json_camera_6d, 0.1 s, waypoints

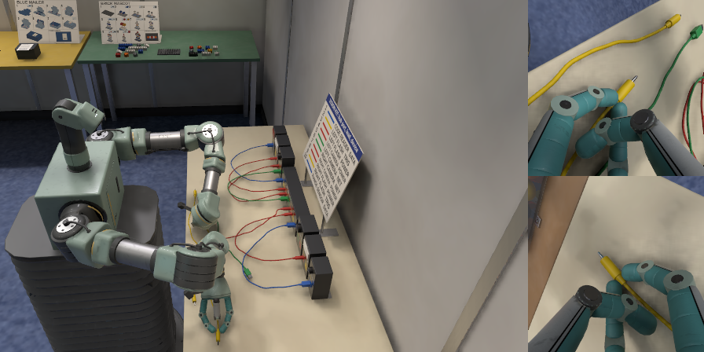R -135 446 1244, 7 99 -10, -13 11 99, 22, tips 0 28 102, 14 8 144, -12 4 147. L -230 161 1618, -17 18 97, -12 -98 16, 14, tips 0 -28 103, 8 -1 144, -8 -1 144. Base. Camera 1127, 4 -80 -60
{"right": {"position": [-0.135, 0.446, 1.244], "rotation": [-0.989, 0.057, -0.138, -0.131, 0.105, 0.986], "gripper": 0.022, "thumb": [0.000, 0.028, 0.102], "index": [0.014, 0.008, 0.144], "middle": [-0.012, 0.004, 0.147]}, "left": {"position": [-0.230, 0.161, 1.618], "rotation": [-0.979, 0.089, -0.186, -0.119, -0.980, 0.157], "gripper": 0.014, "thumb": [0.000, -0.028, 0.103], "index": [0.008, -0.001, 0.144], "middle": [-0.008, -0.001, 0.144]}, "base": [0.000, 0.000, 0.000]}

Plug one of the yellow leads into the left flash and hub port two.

{"right": {"position": [-0.135, 0.448, 1.245], "rotation": [-0.989, 0.057, -0.139, -0.132, 0.103, 0.986], "gripper": 0.033, "thumb": [0.000, 0.029, 0.102], "index": [0.018, 0.020, 0.146], "middle": [-0.016, 0.011, 0.150]}, "left": {"position": [-0.229, 0.161, 1.618], "rotation": [-0.977, 0.093, -0.191, -0.124, -0.980, 0.157], "gripper": 0.000, "thumb": [0.000, -0.028, 0.102], "index": [-0.003, 0.000, 0.138], "middle": [0.003, 0.000, 0.139]}, "base": [0.000, 0.000, 0.001]}
